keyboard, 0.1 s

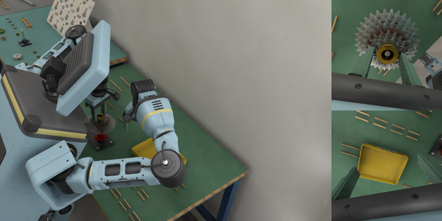R -27 957 986, -1 100 -1, -93 -1 36, 110. L -212 1026 1156, -2 100 1, -56 -1 -83, 47. Base. Camera 1192, 5 65 76, 100 -7 0

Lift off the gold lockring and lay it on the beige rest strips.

L> f1 s1 e11
